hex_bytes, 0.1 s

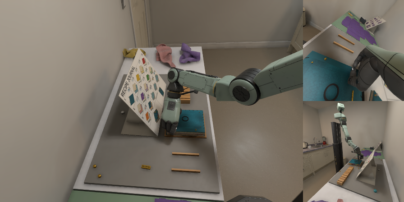R 48 770 633, -1 100 -3, -33 -3 -94, 4, tips 22 38 127, 24 71 130, 8 52 87, -13 49 78. Base. Camera 817, -6 67 74, 100 8 0

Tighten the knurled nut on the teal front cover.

8067FA8048017FD88EFFF80181080680A7E27FF8018017E9800800800800800800
